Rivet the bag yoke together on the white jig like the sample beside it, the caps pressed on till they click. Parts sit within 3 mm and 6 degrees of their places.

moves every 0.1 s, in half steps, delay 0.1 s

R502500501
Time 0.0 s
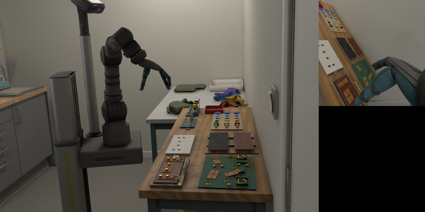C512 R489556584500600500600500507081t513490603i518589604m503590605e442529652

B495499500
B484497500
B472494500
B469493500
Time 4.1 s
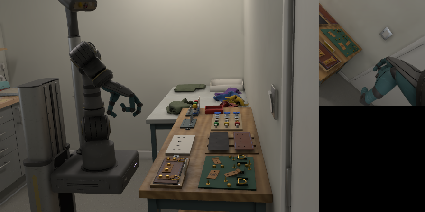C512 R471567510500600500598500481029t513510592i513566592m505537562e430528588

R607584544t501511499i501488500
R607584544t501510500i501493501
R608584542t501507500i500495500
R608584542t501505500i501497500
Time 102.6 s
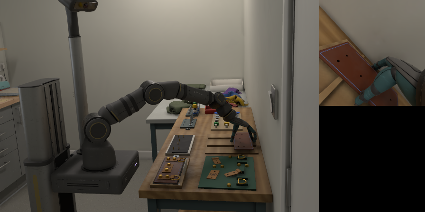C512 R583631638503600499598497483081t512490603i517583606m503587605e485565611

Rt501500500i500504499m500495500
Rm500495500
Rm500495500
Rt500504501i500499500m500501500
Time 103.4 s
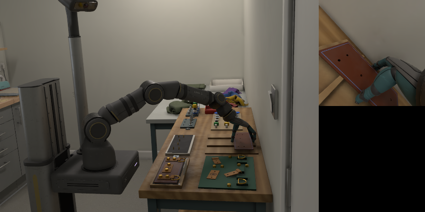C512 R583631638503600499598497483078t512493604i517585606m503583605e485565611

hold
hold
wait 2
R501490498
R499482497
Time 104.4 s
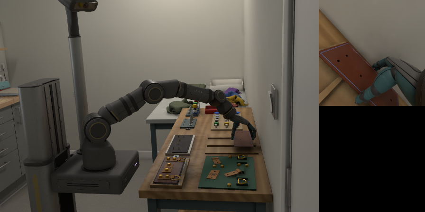C512 R583627638503600499598497483078t513493604i517583606m503582605e484564611

hold
hold
R501498498
hold
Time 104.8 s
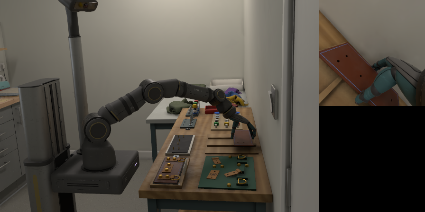C512 R583627638503600499598497483078t513493604i517583606m503582605e484564611

hold
hold
R492488499
R483476499
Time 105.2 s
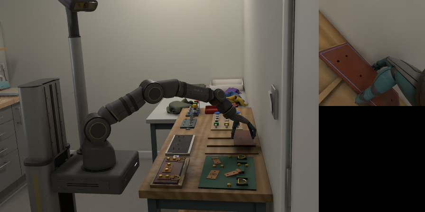C512 R583627638503600499598497483078t513493604i517583606m503582605e484564611

R462470501
R442472502
R421478504
R404484503502500501500
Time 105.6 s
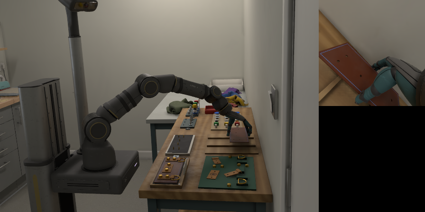C512 R575623639503600500598497483078t513493604i517583606m503582605e478555610

R393490504
R384496504e423426491
R381498505502500501500
R381500505
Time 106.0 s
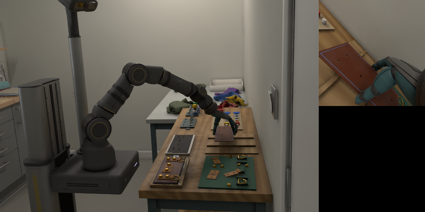C512 R558622640503600501598497483078t513493604i517583606m503582605e466543610

R383500506503502499500
R383500506
R383500506
R383500506
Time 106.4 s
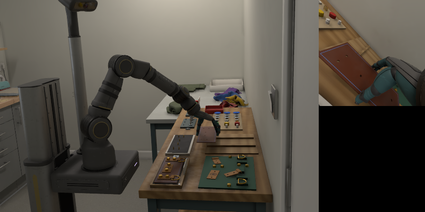C512 R540622641504600502598496482078t513493604i517583606m503582605e454535608

R387500506
R395502505502500501500
R408504504
R424508503
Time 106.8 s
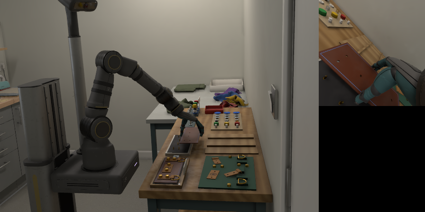C512 R522622642505600502598496482078t513493604i517583606m503582605e443531604

R442512502
R461516500
R478512499
hold
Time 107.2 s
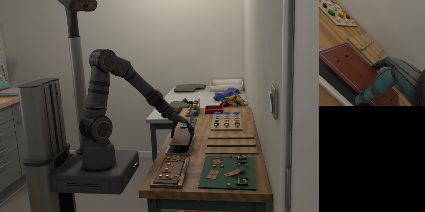C512 R514624643504600503598496482078t513493604i517583606m503582605e440530602

R498502499
hold
hold
hold
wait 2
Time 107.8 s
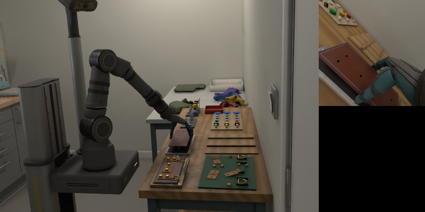C512 R514624643504600503598496482078t513493604i517583606m503582605e440530602

R501500498
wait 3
R502506496
R502512496
R502516496
R501514498
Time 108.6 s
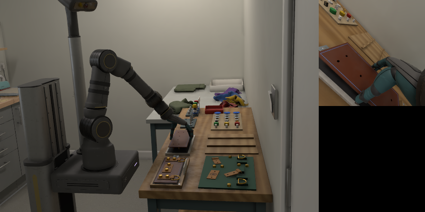C512 R514626643504600502598497482078t513493604i517583606m503582605e441530603

R501512498500502500500
R501508498
R502506496
hold
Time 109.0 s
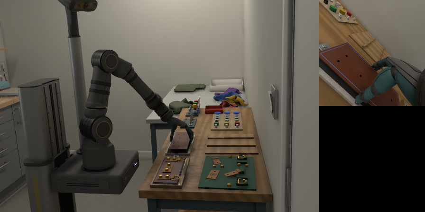C512 R514628643504600502598496481078t513493604i517583606m503582605e442530604

hold
R501500498
hold
R500502500
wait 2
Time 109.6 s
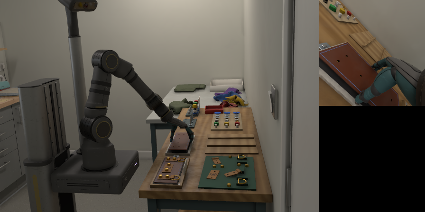C512 R514628643504600502598496481078t513493604i517583606m503582605e442530604

R501502498
R501504498
hold
hold
